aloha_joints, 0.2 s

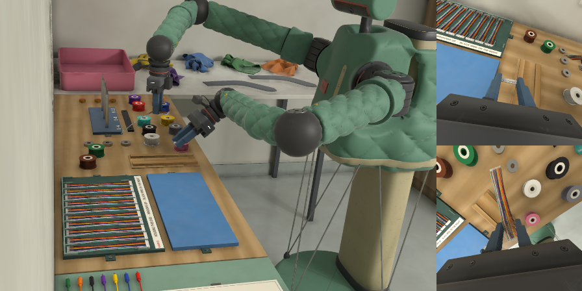R joints 106 33 -104 104 -78 83 -85, 757 -67 949, -1 -1 -100, -46 -89 1, 26. L joints 91 39 -101 130 33 -89 100, 710 71 884, 76 6 -64, 7 -100 0, 32. Torso joints 554. Base. Camera 1077 1688 1545, -28 -89 -37, -96 26 9
[1.586, 0.677, -1.768, 2.262, 0.582, -1.547, 1.743, 0.29, 1.850, 0.584, -1.814, 1.809, -1.368, 1.441, -1.477, 0.24, 0.554, 0.000, 0.000, 0.000]

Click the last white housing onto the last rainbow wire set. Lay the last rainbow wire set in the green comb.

[1.604, 0.727, -1.757, 2.301, 0.600, -1.531, 1.712, 0.20, 1.828, 0.465, -1.788, 1.738, -1.371, 1.439, -1.582, 0.00, 0.554, 0.000, 0.000, 0.000]
